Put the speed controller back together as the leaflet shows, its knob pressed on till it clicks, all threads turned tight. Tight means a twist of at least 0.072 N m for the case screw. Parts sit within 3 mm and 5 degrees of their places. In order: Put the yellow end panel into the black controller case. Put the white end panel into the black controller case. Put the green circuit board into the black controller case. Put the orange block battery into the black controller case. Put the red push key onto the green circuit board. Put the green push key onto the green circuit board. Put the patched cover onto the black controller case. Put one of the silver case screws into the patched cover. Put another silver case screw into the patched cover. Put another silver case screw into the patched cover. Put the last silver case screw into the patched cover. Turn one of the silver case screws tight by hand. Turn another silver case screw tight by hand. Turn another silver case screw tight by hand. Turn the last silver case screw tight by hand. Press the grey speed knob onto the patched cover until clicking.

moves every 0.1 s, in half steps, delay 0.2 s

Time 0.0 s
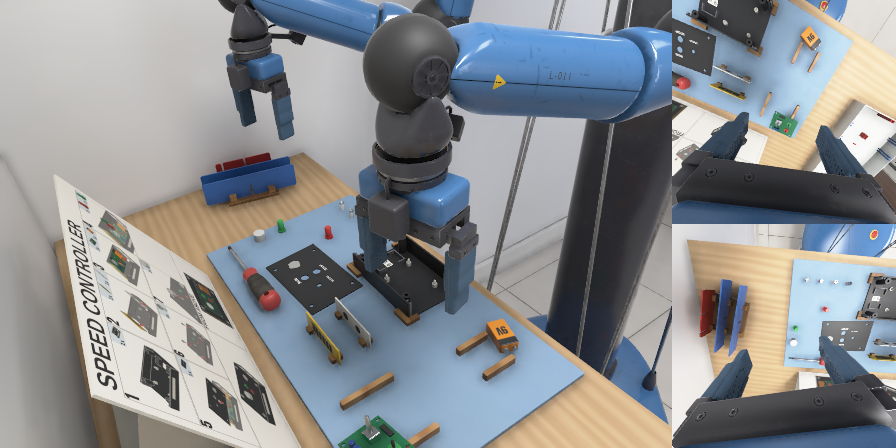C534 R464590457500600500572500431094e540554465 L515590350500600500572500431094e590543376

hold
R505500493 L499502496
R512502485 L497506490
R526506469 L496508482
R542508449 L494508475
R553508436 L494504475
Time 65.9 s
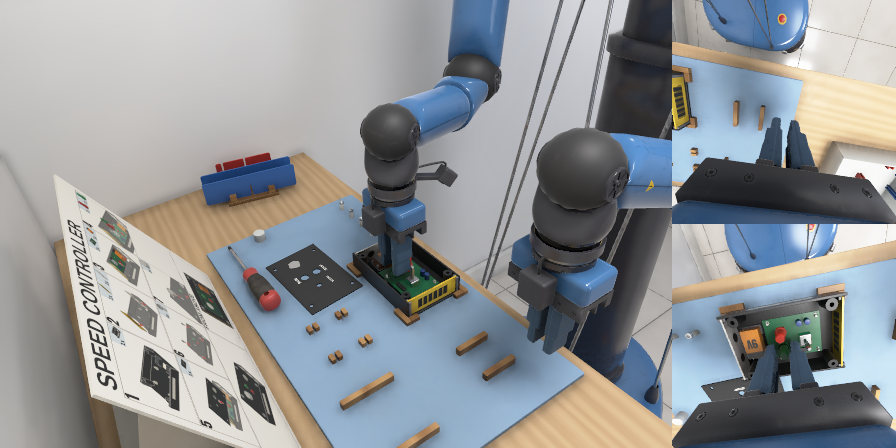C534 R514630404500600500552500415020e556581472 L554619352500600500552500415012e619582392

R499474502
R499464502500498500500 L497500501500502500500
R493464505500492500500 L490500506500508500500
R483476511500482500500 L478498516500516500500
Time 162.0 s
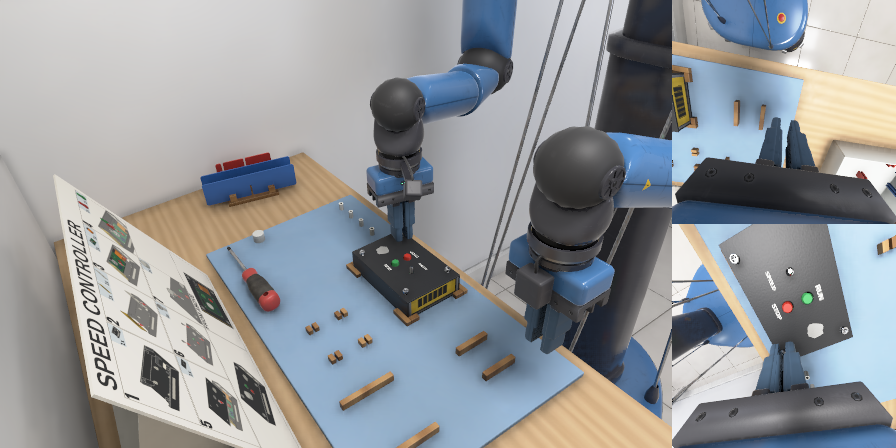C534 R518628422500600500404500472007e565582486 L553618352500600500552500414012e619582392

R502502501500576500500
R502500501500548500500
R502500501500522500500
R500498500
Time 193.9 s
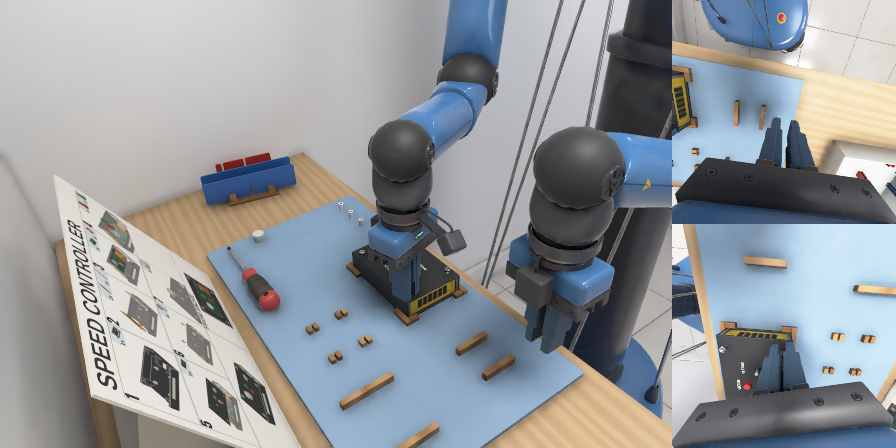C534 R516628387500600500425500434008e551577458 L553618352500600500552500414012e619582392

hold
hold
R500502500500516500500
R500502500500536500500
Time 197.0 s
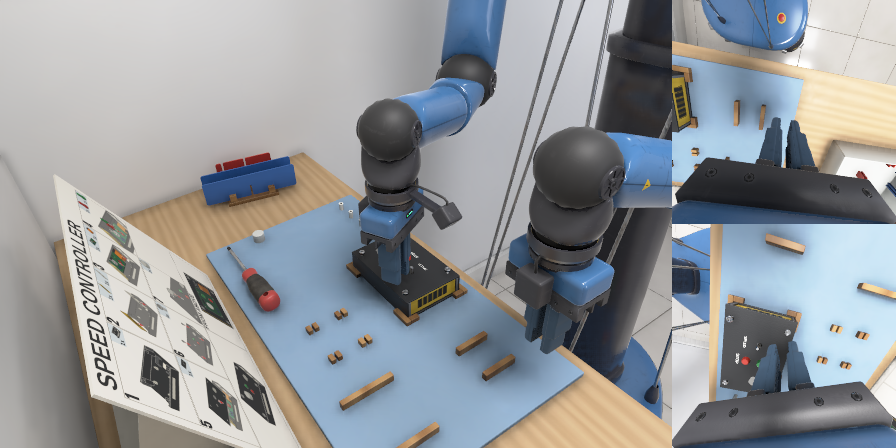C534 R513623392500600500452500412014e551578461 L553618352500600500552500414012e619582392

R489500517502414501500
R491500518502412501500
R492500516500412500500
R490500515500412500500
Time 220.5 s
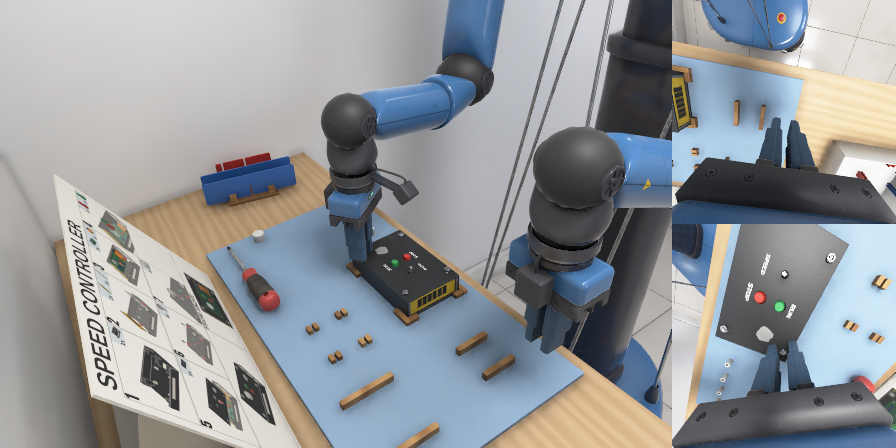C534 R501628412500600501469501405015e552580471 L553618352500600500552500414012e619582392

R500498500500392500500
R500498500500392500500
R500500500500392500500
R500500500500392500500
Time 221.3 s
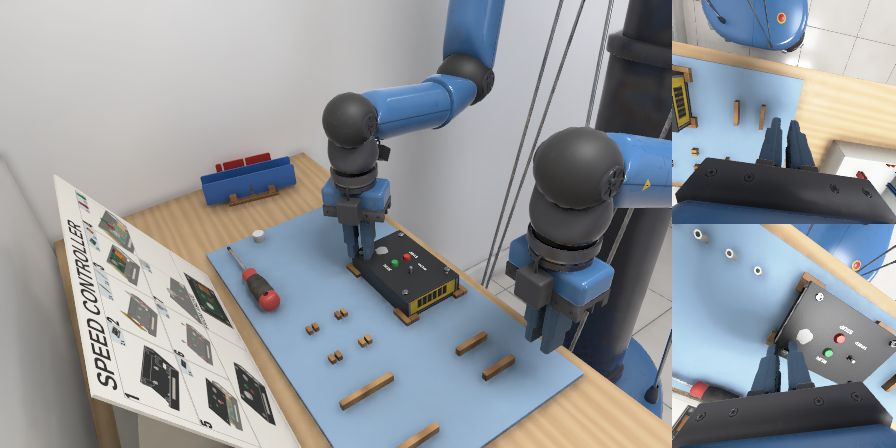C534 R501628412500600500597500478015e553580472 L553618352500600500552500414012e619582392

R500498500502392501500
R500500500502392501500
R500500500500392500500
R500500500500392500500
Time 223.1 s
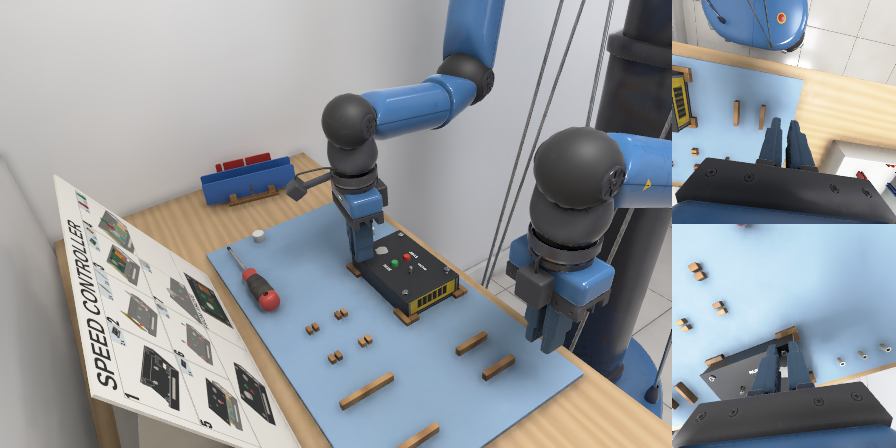C534 R501628412500600500466500594015e553580472 L554618352500600500552500414012e619582392

R500502500500516500500
R500502500500548500497
R500502500500578500500
R500502500500598500500
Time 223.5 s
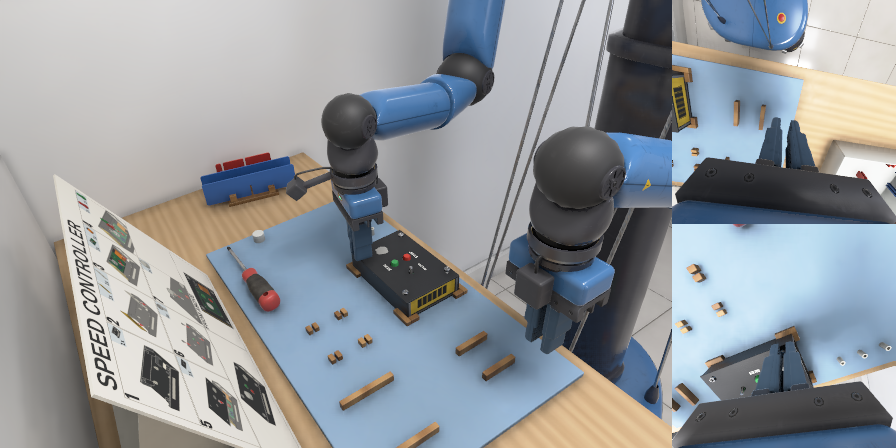C534 R501628412500600500470500596008e553580472 L553618352500600500552500414012e619582392

R500502500500606500500
R500502500500610500500
R500502500500610500500
R500502500500610500500
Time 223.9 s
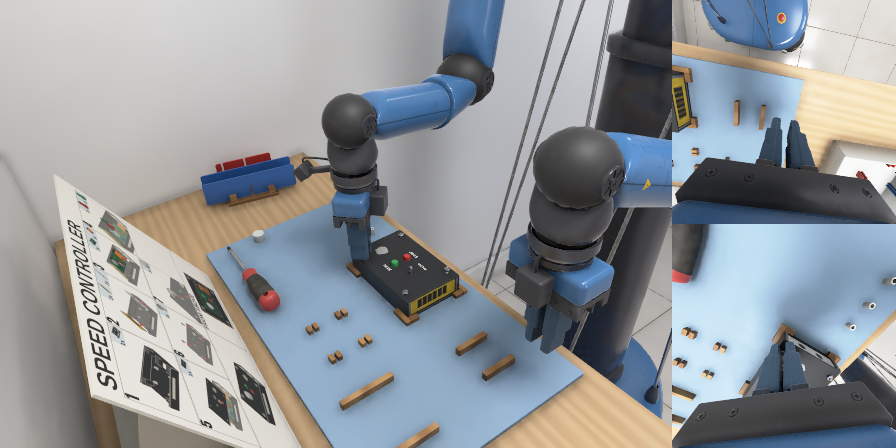C534 R501628412500600500537500593007e553580472 L553618352500600500552500414012e619582392

R498502499500610500500
R498502499500610500500
R498502499500610500500
R498502499500610500500
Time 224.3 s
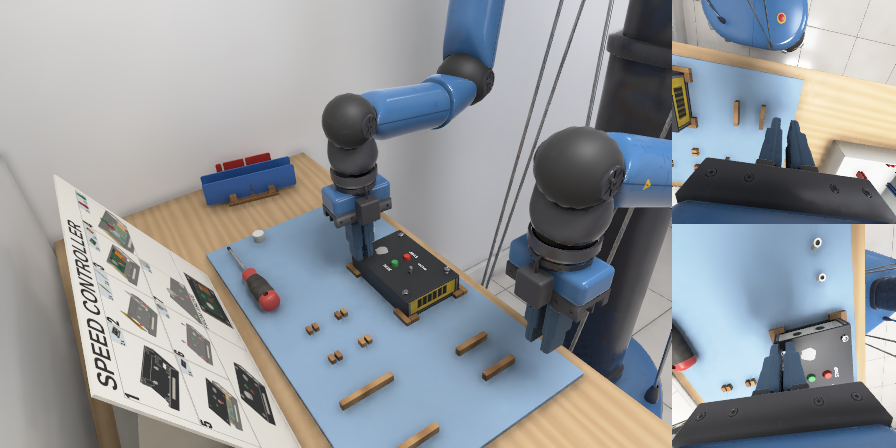C534 R501628412500600500590500544007e553580472 L553618352500600500552500414012e619582392

R498502499500610500500
R498502499500610500500
R498502499500610500500
R498502499500610500500
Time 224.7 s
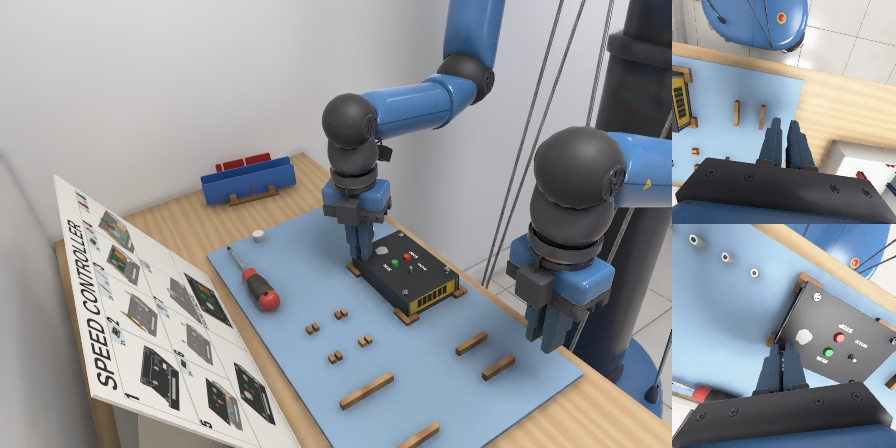C534 R501628412500600500589500455007e553580472 L554618352500600500552500414012e619582392

R498502499500610500500
R498502499500612500500
R497502501500610500500
R497502501500610500500
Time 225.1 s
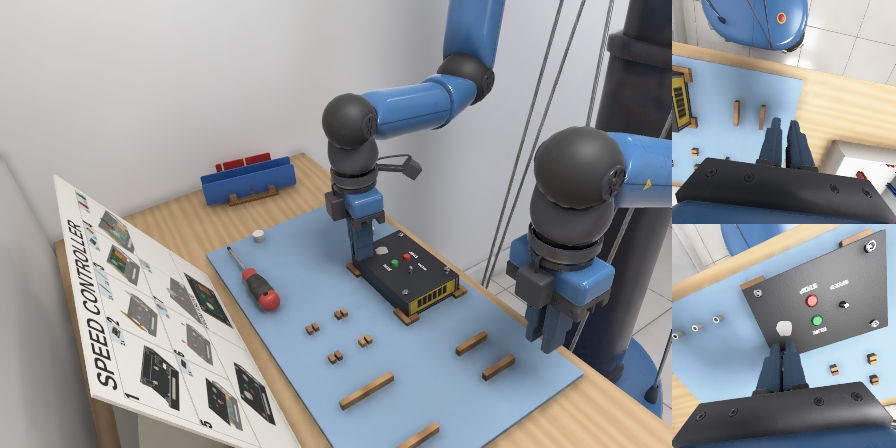C534 R501628412500600500526500404007e553580472 L554618352500600500552500414012e619582392

R500502500502610501500
R500502500500612500500
R500502500500608500500
R500502500500598500500
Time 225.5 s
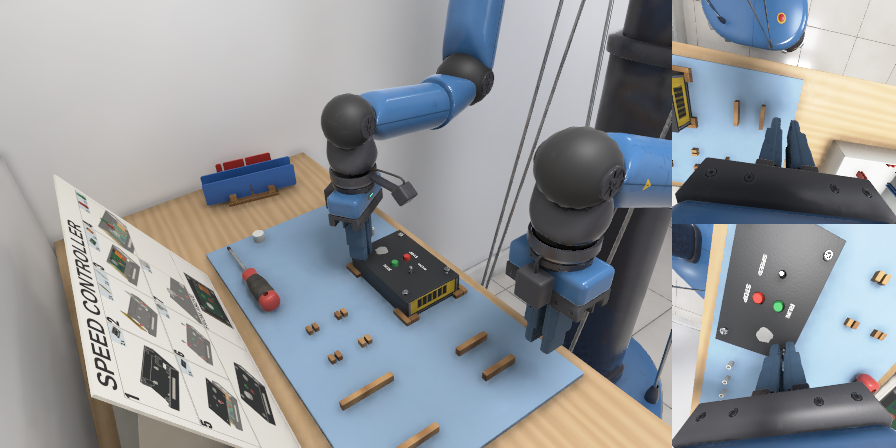C534 R501628412500600501447501415008e552580471 L553618352500600500552500414012e619582392

R498502499500576500500
R498502499500540500500
hold
hold
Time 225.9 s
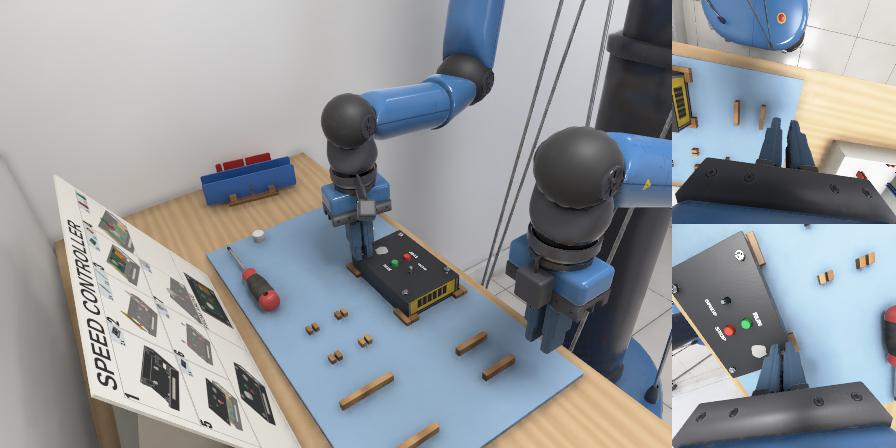C534 R501628412501600500405501470007e552580472 L553618352500600500552500414012e619582392

R498502499500516500500
R498502499500536500500
R498502499500568500500
R498502499499592502500
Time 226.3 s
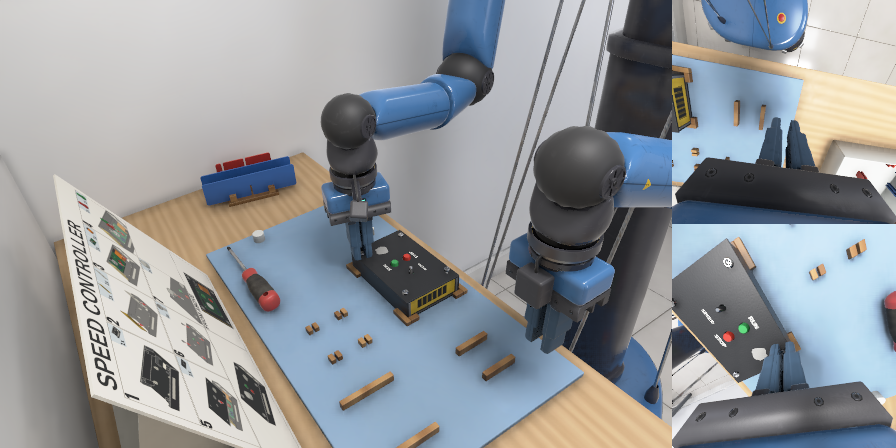C534 R501628412501600500402501480007e552580471 L554618352500600500552500414012e619582392

R498502499501578503500
R497502501500550500500
R499502502500524500500
R499500502
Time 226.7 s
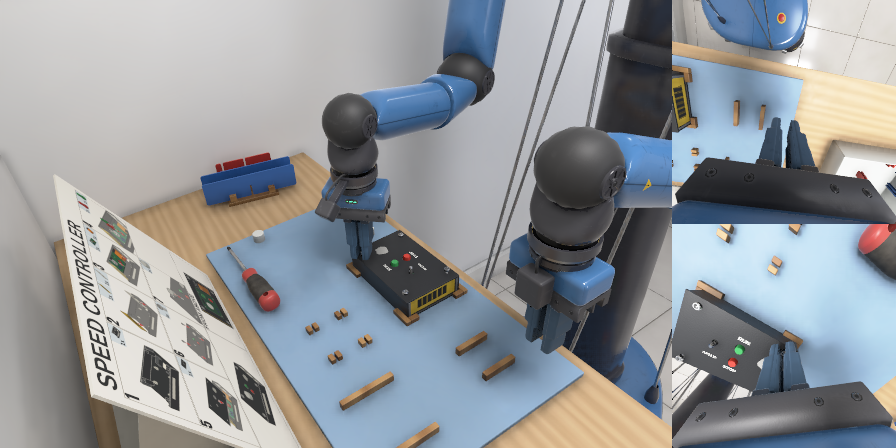C534 R501628412500600500406500533008e553580472 L554618352500600500552500414012e619582392

R499500502500502500500
R500500500500502500500
hold
hold
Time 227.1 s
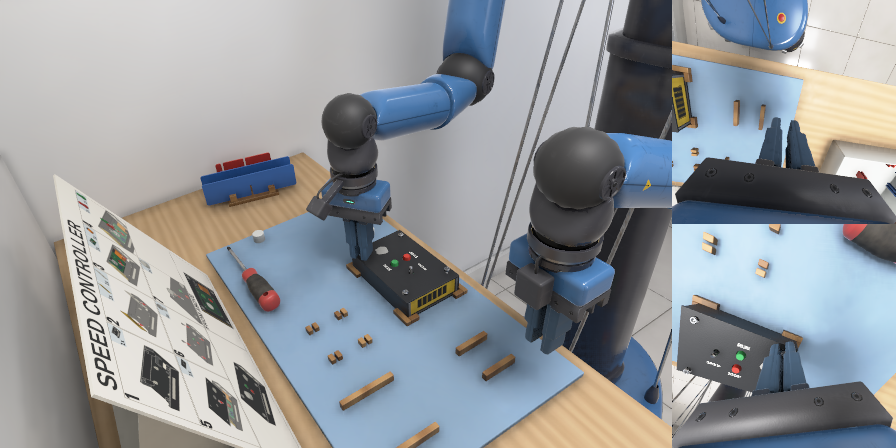C534 R501628412500600500410500543007e553580472 L553618352500600500552500414012e619582392

R499500502500500500507
hold
hold
hold
hold
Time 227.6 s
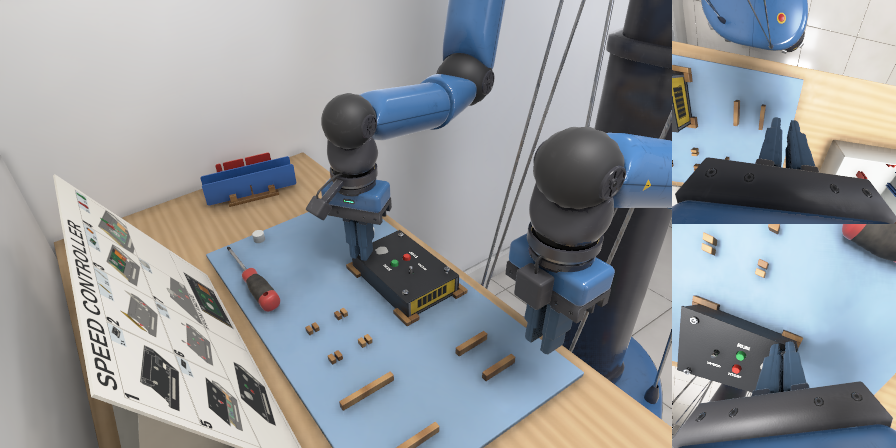C534 R501628412500600500410500543010e553580472 L553618352500600500552500414012e619582392

hold
R500496500500494500500
R500488500500482500500
R501482498500464500500
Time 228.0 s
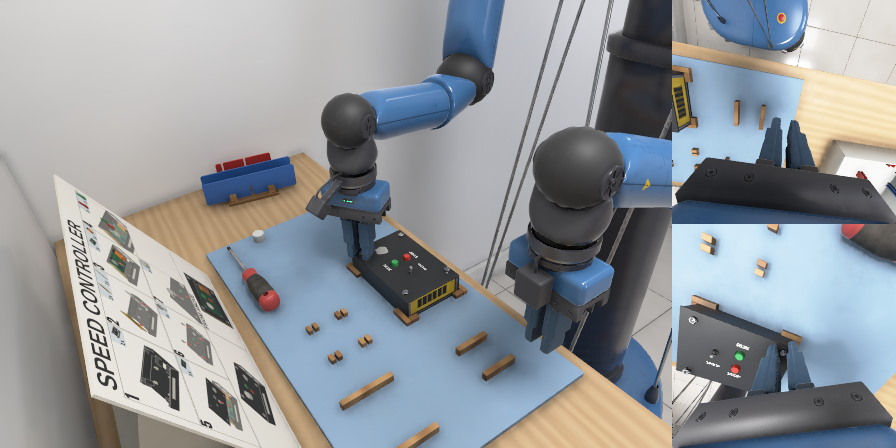C534 R501628412500600500410500543014e553580472 L553618352500600500552500414012e619582392

R504478497500442500500
R509480496500426500500
R514490494500418500500
R517498493500416500500
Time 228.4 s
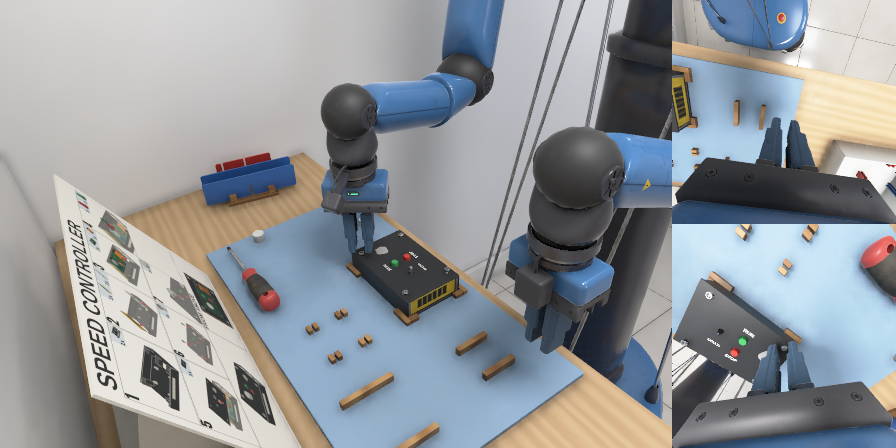C534 R501624412500600500401500517014e552580471 L553618352500600500552500414012e619582392

R518500492500414500500
R518500492500414500500
R520500492500412500500
R520500492500412500500
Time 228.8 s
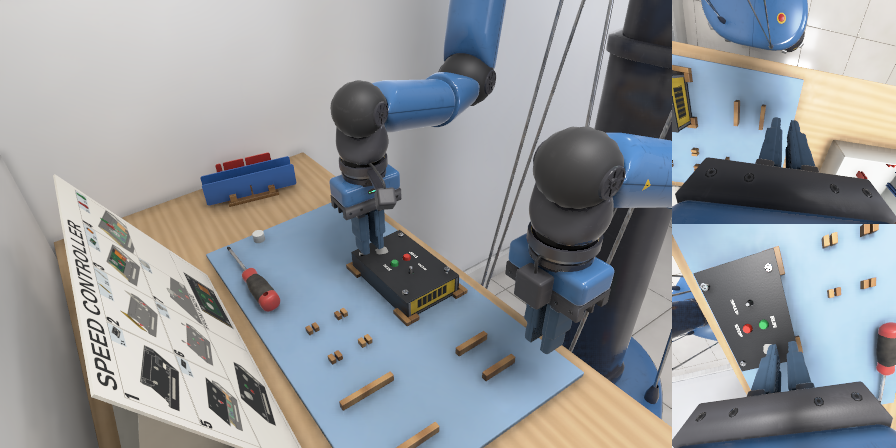C534 R505623410500600500415500447014e553580471 L553618352500600500552500414012e619582392

R518498492500414500500
R518498492500414500500
R518500492500412500500
R518500492500412500500
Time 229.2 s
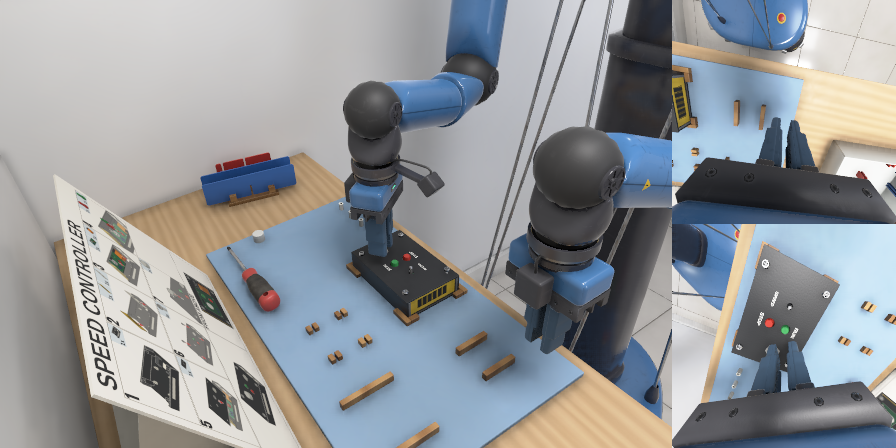C534 R509623408500600500467500406014e555581472 L553618352500600500552500414012e619582392

R519500494501414498500
R520500492501414498500
R518500492500414500500
R518500492500412500500
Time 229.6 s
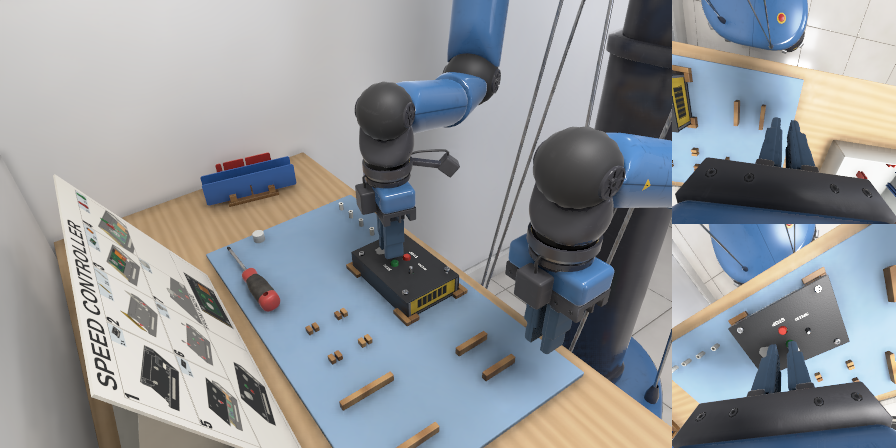C534 R513623406500600500533500406014e556581472 L553618352500600500552500414012e619582392

R520500492500412500500
R520500492500414500500
R518500492500414500500
R518498492500412500500
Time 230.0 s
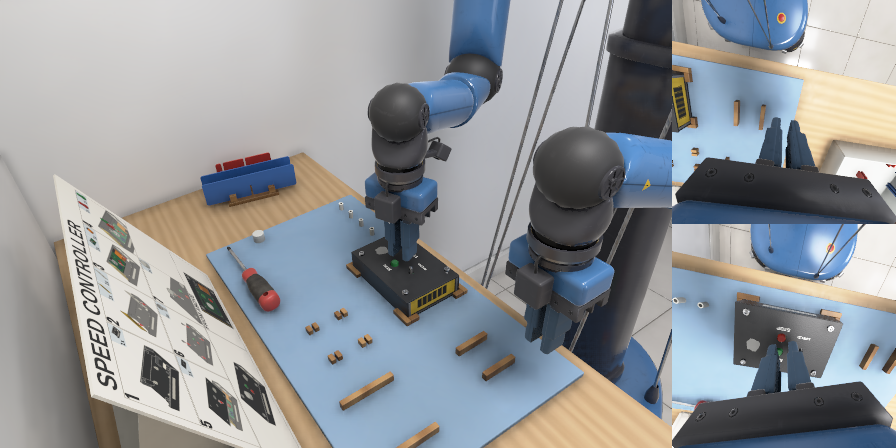C534 R518623404500600500585500447014e557581472 L553618352500600500552500414012e619582392

R518498492500412500500
R518500492500414500500
R517500493500414500500
R519500494500412500500
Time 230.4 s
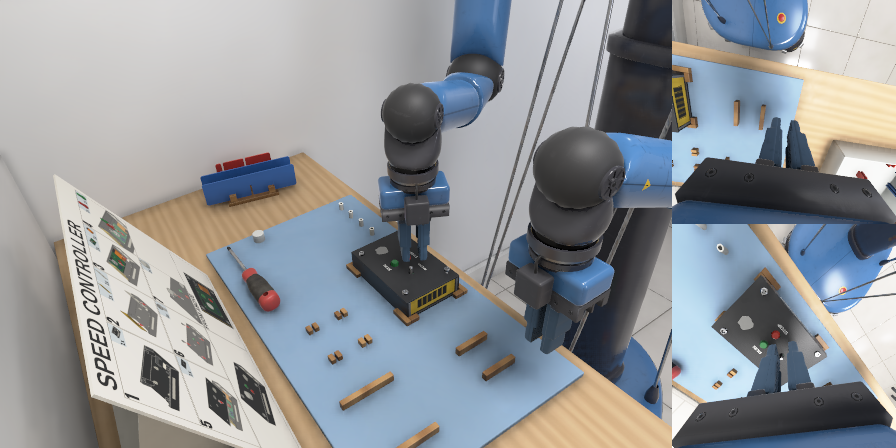C534 R522623402500600500599500511014e557581472 L553618352500600500552500414012e619582392

R520500492500412500500
R518500492500414500500
R518498492500414500500
R518498492500412500500
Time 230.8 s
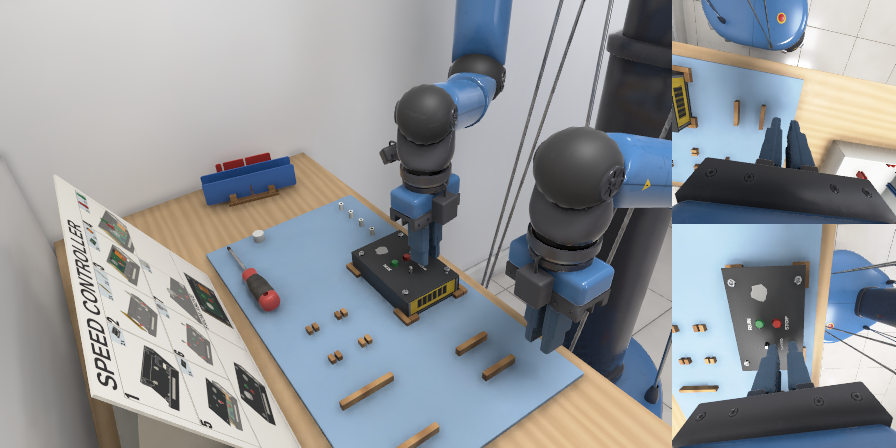C534 R526623401499600500571500570014e558581472 L553618352500600500552500414012e619582392

R518500492500412500500
R518500492501414498500
R518500492501416498500
R517500493500424500500
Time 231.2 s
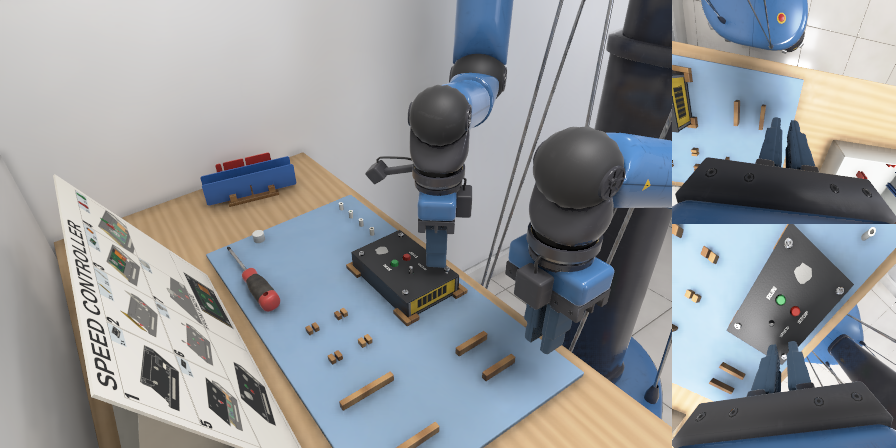C534 R530623399500600500512500599014e559581472 L553618352500600500552500414012e619582392

R514504496500436500500
R506510497498446499500
R503516499498454499500
R500516500500462500500
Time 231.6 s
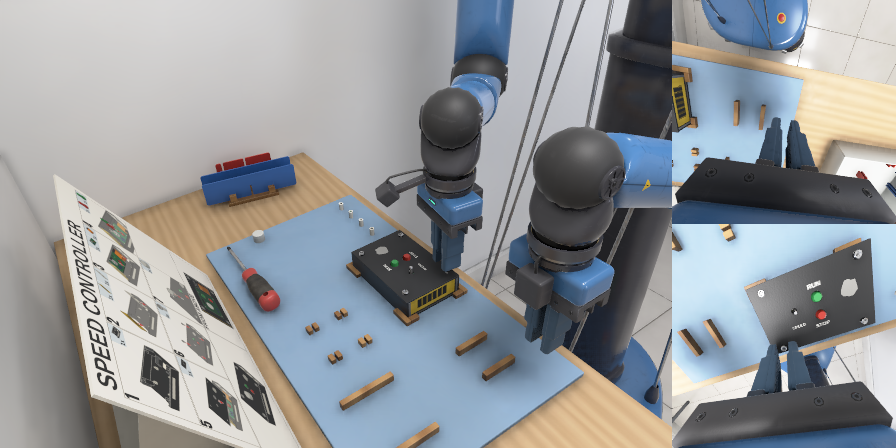C534 R533624397500600500458500591014e559581471 L553618352500600500552500414012e619582392

R500512500500472500500
R500506500500482500500
hold
R500500500
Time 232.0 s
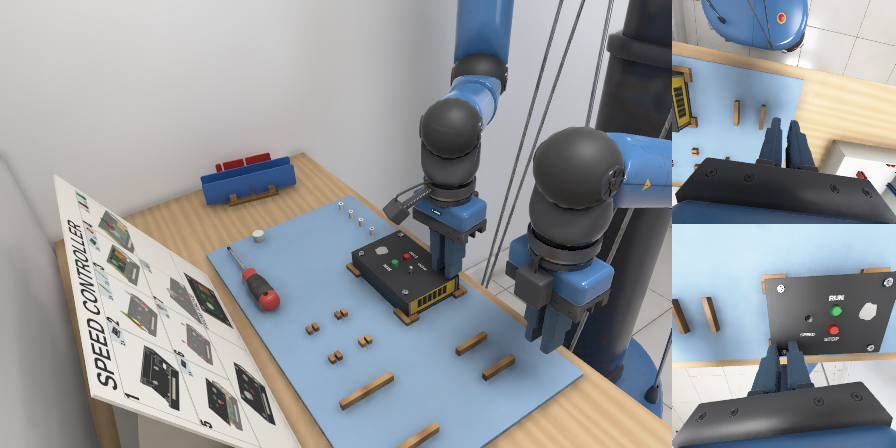C534 R533627397500600500436500577014e559581472 L553618352500600500552500414012e619582392

hold
hold
R500500500500500500491
hold
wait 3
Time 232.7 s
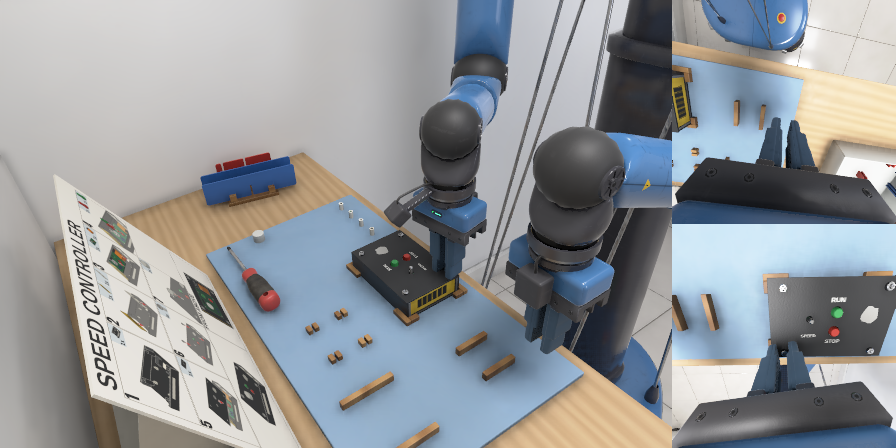C534 R533627397500600500435500576014e559581472 L553618352500600500552500414012e619582392

hold
R500498500500516500497
R500498500500544500500
R500498500500570500500
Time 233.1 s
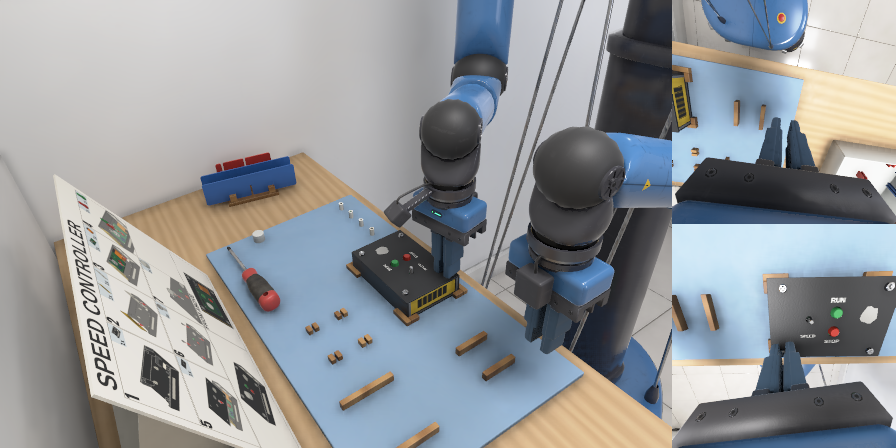C534 R533627397500600500435500576007e559581472 L553618352500600500552500414012e619582392

R502500501500592500500
R502500501500604500500
R502498501500608500500
R500498500502608501500
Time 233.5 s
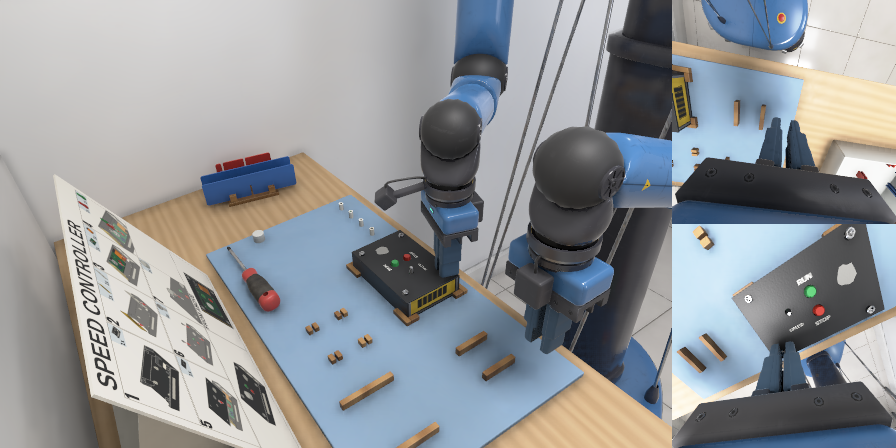C534 R533627397500600500489500599007e559581472 L553618352500600500552500414012e619582392

R500500500502608501500
R500500500500608500500
R500500500500608500500
R500500500500608500500
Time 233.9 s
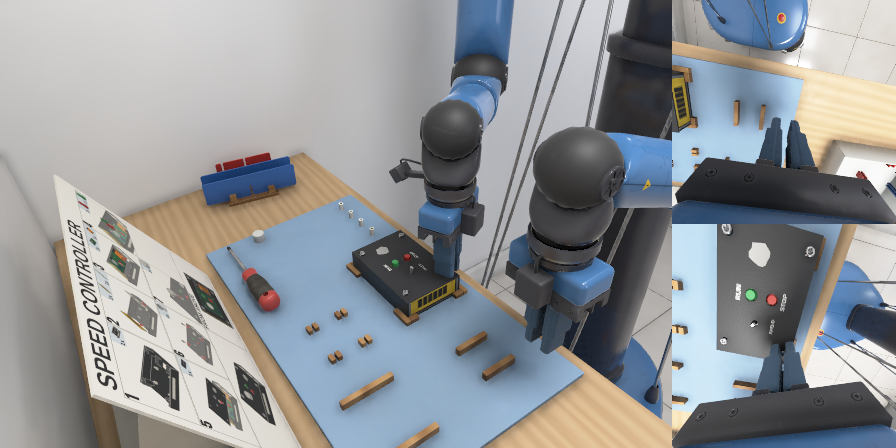C534 R533627397500600500566500575007e559581472 L553618352500600500552500414012e619582392

R500500500502608501500
R500500500502608501500
R500500500500608500500
R500500500500608500500
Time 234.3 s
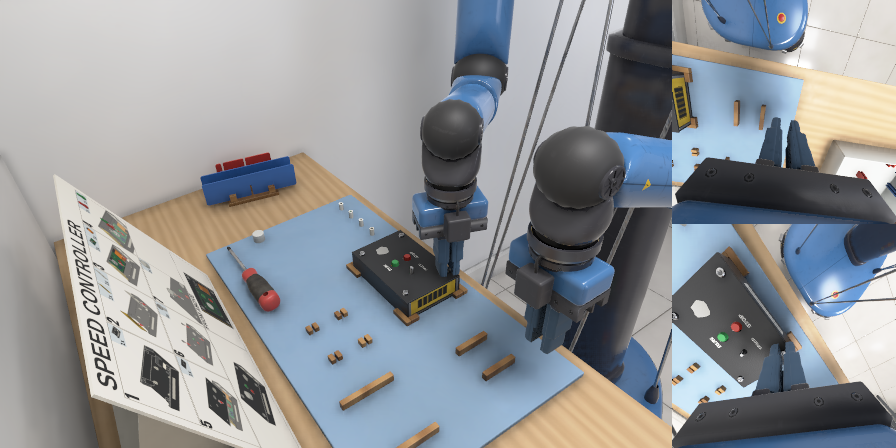C534 R533627398500600501600500502007e559581472 L553618352500600500552500414012e619582392

R500500500500608500500
R500500500500608500500
R498500499502610501500
R497500501502608501500
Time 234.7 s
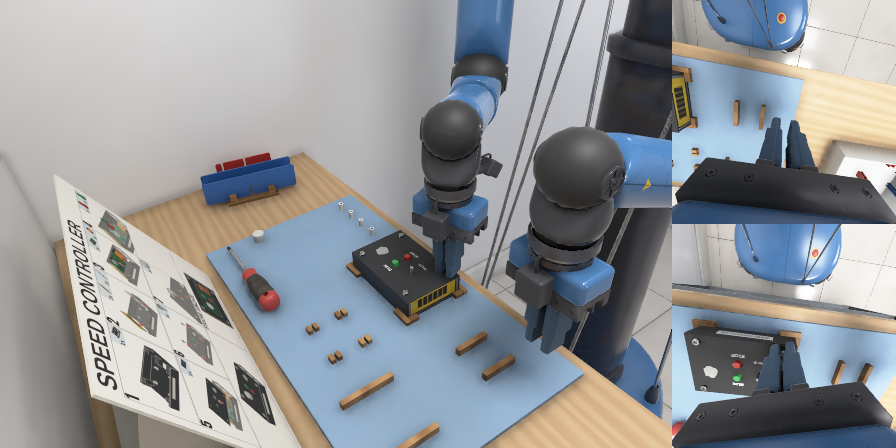C534 R533628397501600501569500428007e559581472 L553618352500600500552500414012e619582392

R499500502499608502500
R499500502499608502500
R500500500500608500500
R500500500502608501500
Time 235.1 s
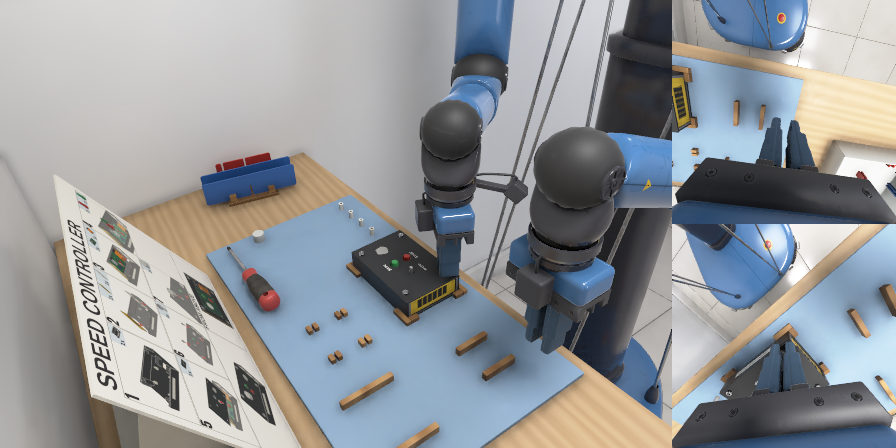C534 R533628397501600500493500400007e559581472 L553618352500600500552500414012e619582392

R499500502502608501500
R499500502500608500500
R499500502500608500500
R501500503500598500500
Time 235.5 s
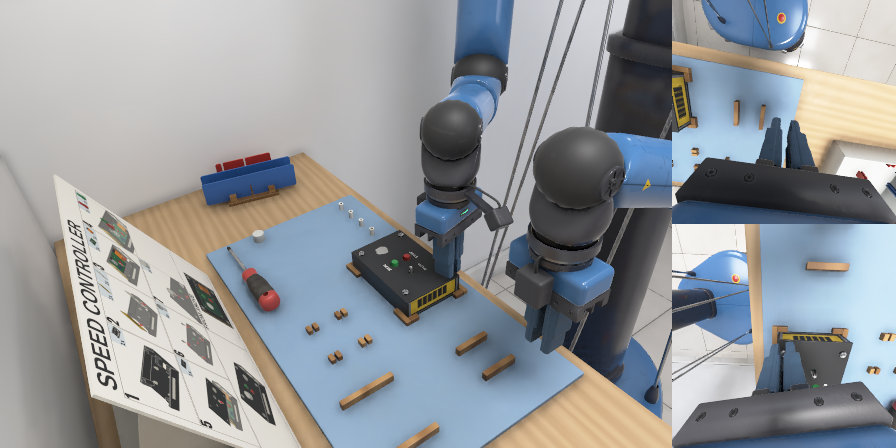C534 R533628397501600500421501438007e559581472 L553618352500600500552500414012e619582392

R501500503500582500500
R501500503502556501500
R499500502502524501500
hold
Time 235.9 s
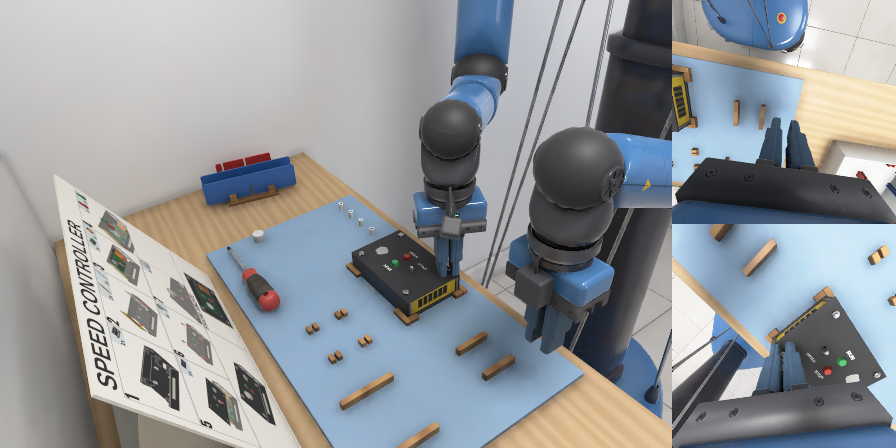C534 R533628397501600499400501502007e559581472 L553618352500600500552500414012e619582392

R499500502500500500500
hold
R499500502500500500507
hold
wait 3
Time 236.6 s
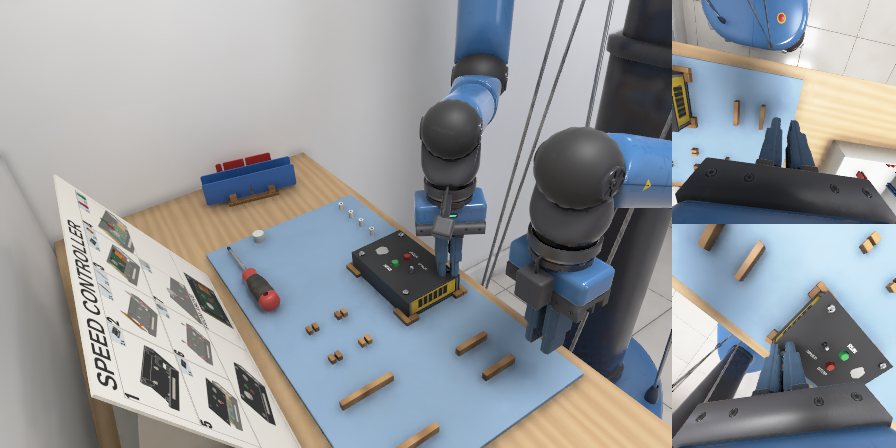C534 R533628397500600500400501508007e559581472 L553618352500600500552500414012e619582392

hold
R503498499500484500500
R503498499500456500500
R500500500500430500500
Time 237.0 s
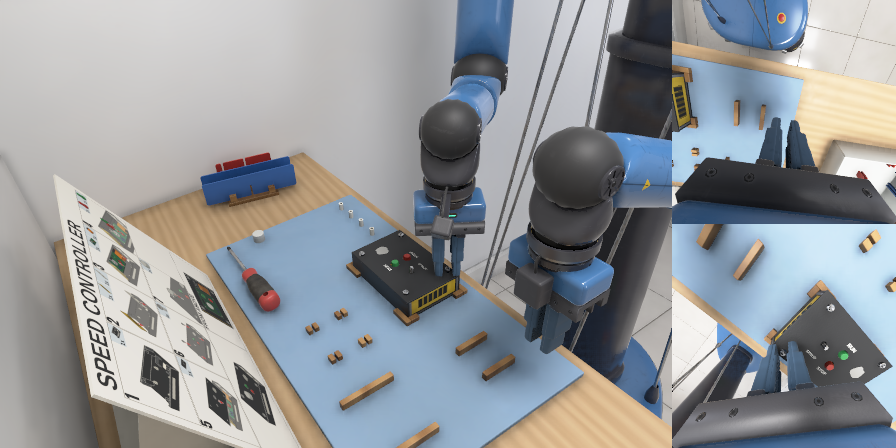C534 R533628398500600500400500508014e559581472 L553618352500600500552500414012e619582392

R500500500500408500500
R500500500500396500500
R500500500500392500500
R500500500500392500500
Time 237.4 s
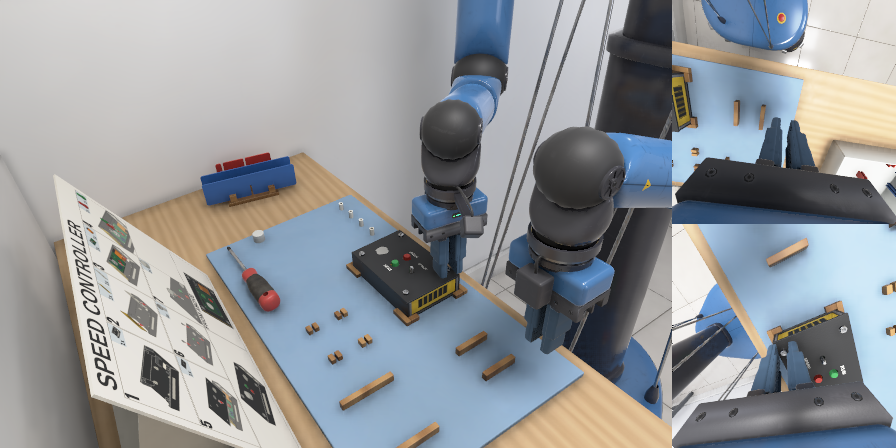C534 R533628398500600500409500459014e559581472 L553618352500600500552500414012e619582392

R500498500500392500500
R500498500501392498500
R500500500501392498500
R500500500498392499500
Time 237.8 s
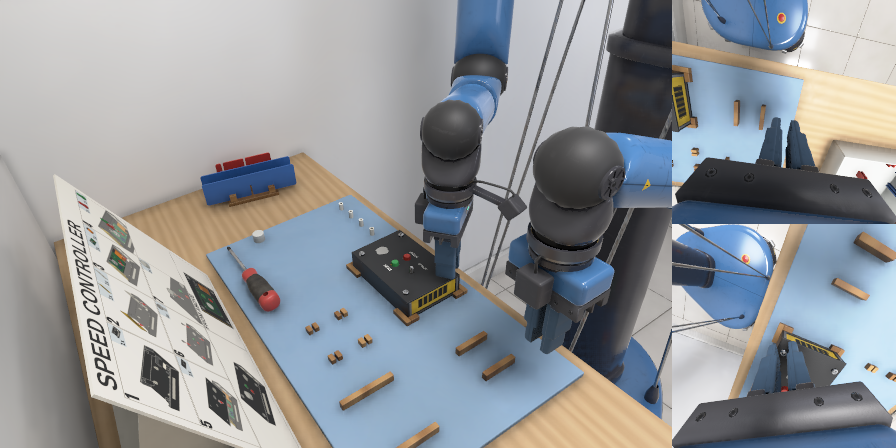C534 R533628398500600500469500405014e559581472 L553618352500600500552500414012e619582392

R500500500498392499500
R500500500500392500500
R500498500500392500500
R500498500500392500500
